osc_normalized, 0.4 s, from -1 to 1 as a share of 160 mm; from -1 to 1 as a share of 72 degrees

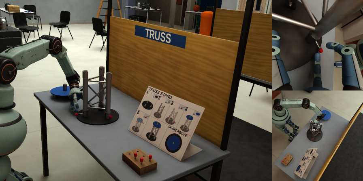R 445 42 763, -35 -74 -57, -93 32 15, 89, tips 0 -107 132, 31 18 147, -14 8 146. Base. Camera -548 -1309 1484, 70 63 -33, 68 -73 6

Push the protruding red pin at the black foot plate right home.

[-0.046, -0.061, -0.037, -0.010, -0.004, -0.017, -0.26, 0.000, 0.000, 0.000, 0.000, 0.000, 0.000, 0.000, 0.000, 0.000, 0.000, 0.000, 0.000]
